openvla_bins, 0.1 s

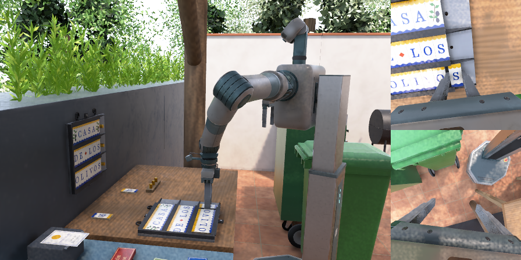R 478 -38 2078, -2 98 18, -56 14 -82, 128. L 52 311 1312, -1 98 19, 14 -18 97, 37. Base. Camera 1367, 1 -98 -18

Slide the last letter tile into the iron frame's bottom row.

128 128 128 128 128 128 255 128 129 127 128 128 128 103 128 128 128
